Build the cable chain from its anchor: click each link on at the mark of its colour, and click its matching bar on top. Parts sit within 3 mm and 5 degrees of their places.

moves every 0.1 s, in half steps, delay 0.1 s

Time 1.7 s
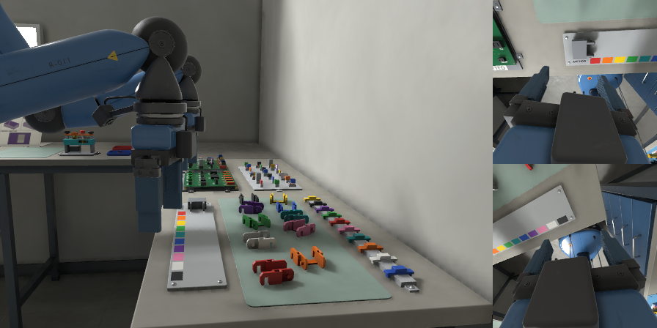C510 R470539379500600500492500400094e395496355 L462539483500600500492500400094e390506458

hold
R496500492 L498494499502500492500
R488502477 L496484499506500481500
R475504452 L492474498508500475500
R460508427 L489468496509500471500
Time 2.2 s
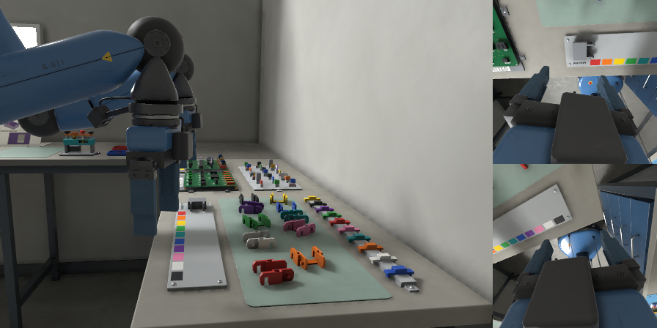C510 R467540374500600500492500400094e392499352 L461536483512599504492505400094e384509457

R450512406 L487464494510500474500
R445512395 L487464494510500476500
R445512390 L487466496507500477500
R445514390 L487468496507500479500
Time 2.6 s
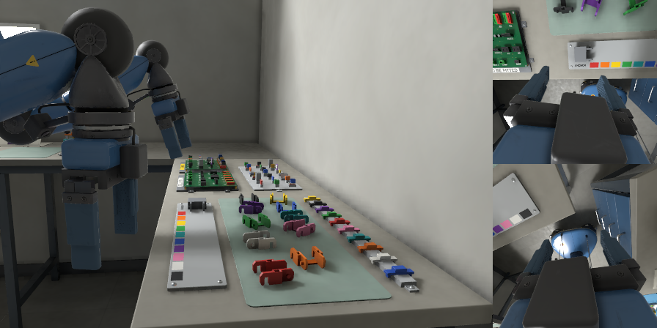C510 R457542354500600500492500400094e383506344 L459529481529595510494512401094e377512454

R444514392 L489472496505500483500
R442514391 L490478497504500489500
R443514390 L492486498502500494500
R445514390
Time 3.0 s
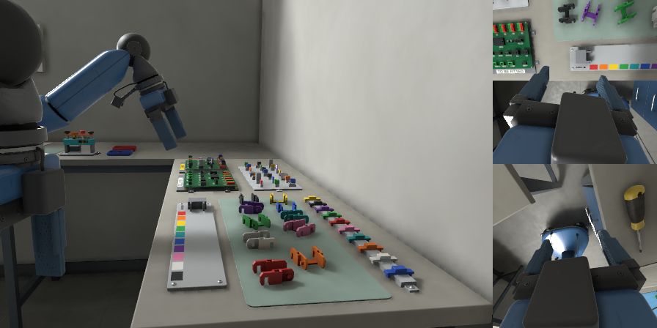C510 R444545330500600501492501400094e370512336 L456524481540591513496516401094e370514452

R448514393 L500500500
R450514398
R455512410
R462508423
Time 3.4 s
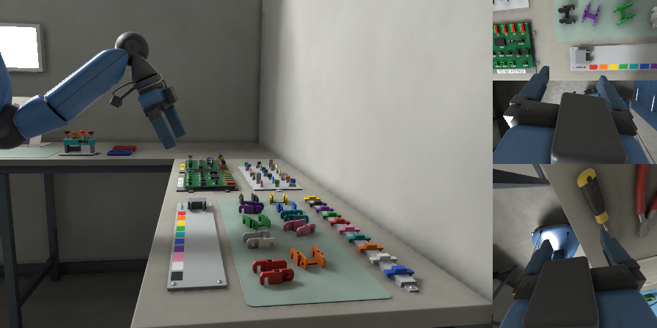C510 R433548307500600501492501400094e361514331 L456524481540591513496516401094e369514452

R469506438
R476506450
R482504465
R490502478
